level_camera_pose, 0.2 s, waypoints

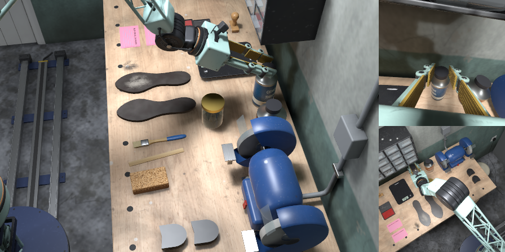R 236 1014 1033, 88 46 6, 6 0 -100, 47. Camera 1189, -1 79 61, 100 1 0
R559754508588546506506500400047

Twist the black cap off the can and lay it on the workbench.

R559757508585549520523500403037
